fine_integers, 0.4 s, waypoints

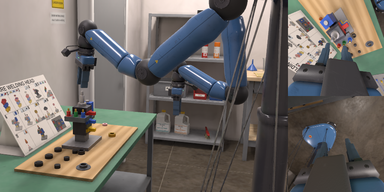R 293 -326 969, 0 0 -100, 0 -100 0, 53. L 645 19 1144, 15 -8 -98, -66 73 -16, 36. Base. Camera 71 1314 1395, 23 -95 -21, -97 -24 3
29324,-32561,96923,-31374,38,-23,5328,64476,1895,114394,-10936,28180,-2015,3597,0,0,0

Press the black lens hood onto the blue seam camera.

29296,-32495,96982,-31387,38,-30,5329,60419,7742,113838,-19535,23203,-5150,3597,-4,14,4
